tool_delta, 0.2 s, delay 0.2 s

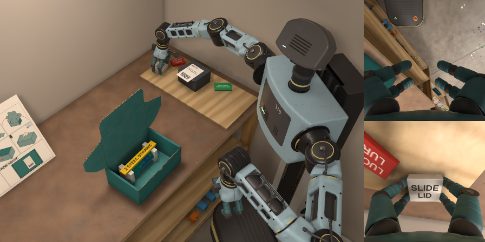R -88 1279 1525, -11 99 5, -40 0 -92, 57, tips 19 -35 131, 19 38 131, -19 37 131, -19 -36 131. L 155 1056 607, 0 100 0, 25 0 -97, 41, tips 19 29 113, 19 -29 113, -19 -28 113, -19 28 112. Base. Camera 1311, 1 74 67, 100 -2 0

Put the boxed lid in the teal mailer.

R489500413500500500485t500517497i500472494m500473494r500526494 L500500500500500500500t500500500i500500500m500500500r500500500 B500500500
